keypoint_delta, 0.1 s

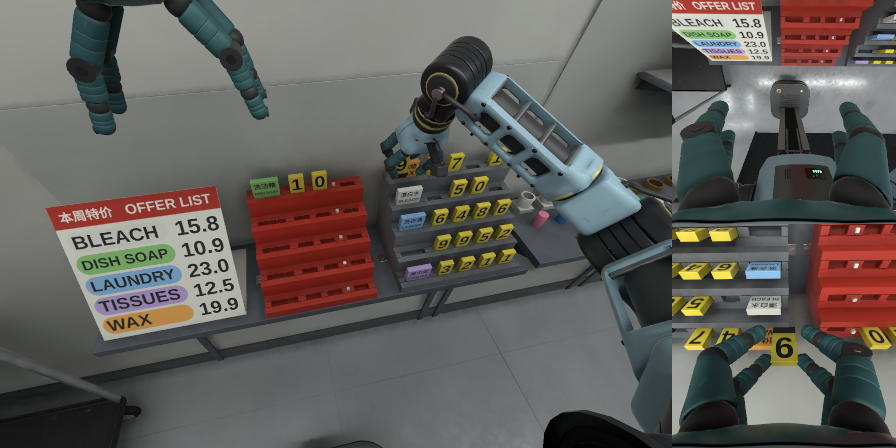R 138 362 477, -7 92 38, -98 1 -20, 35, tips 19 -26 131, 19 26 131, -19 22 132, -19 -21 132. L -140 131 265, 0 100 0, 98 0 20, 112, tips 19 66 131, 19 -66 131, -19 -66 131, -19 66 131. Base. Head -11 49. Camera 1451, 0 75 66, 100 0 0

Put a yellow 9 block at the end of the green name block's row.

R430494495503500502494499500t500500500i500500500m500487496r500514496 L500500500499500499499500499 B500500500 E500499
